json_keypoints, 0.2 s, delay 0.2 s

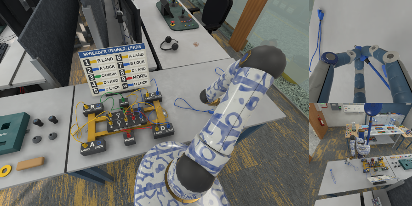R 386 -386 869, 10 -69 -72, -7 71 -70, 5, tips 0 -7 144, 11 4 146, -12 4 146. Base. Camera 11 133 1585, 56 -13 -81, -23 -97 0
{"arm": {"points": [373.9, -303.2, 955.5, 386.5, -395.0, 878.3, 384.7, -377.0, 860.6], "thumb": [0.0, -7.2, 144.4], "index": [11.3, 3.6, 146.1], "middle": [-12.2, 4.0, 145.9]}, "base": [0.0, 0.0, 0.000]}

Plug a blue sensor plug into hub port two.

{"arm": {"points": [386.1, -260.9, 1032.8, 392.2, -339.7, 941.8, 394.1, -323.5, 930.2], "thumb": [0.0, -2.2, 142.4], "index": [-5.7, -1.4, 137.1], "middle": [5.8, 0.0, 137.0]}}
